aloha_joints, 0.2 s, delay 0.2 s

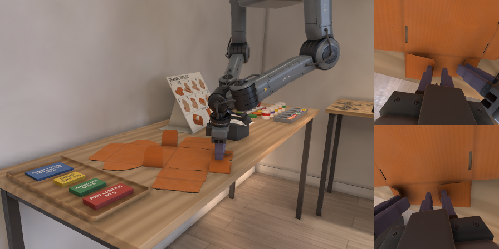R joints -9 9 -56 82 0 -53 81, 202 53 27, 12 25 -96, -41 -87 -28, 24. L joints -20 -3 2 89 -43 -72 13, 240 138 45, -12 -24 -96, -41 -87 27, 24. Torso joints 729. Base. Camera 612 1085 402, -25 -94 -24, -97 25 2
[-0.347, -0.045, 0.035, 1.560, -0.757, -1.261, 0.229, 0.26, -0.160, 0.161, -0.980, 1.432, 0.005, -0.933, 1.420, 0.25, 0.729, 0.000, 0.000, 0.000]

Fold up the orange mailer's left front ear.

[-0.324, -0.004, -0.032, 1.479, -0.680, -1.186, 0.216, 0.26, -0.160, 0.159, -0.979, 1.416, 0.003, -0.916, 1.420, 0.26, 0.729, 0.000, 0.000, 0.000]
